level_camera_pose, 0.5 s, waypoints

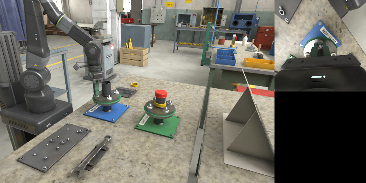R -206 399 890, 0 100 0, -45 0 89, 18. Base. Camera 523, 1 40 92, 100 -3 0
R448600473500600500455500589018 B500500500

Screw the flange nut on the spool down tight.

R448600473500600500422500562033
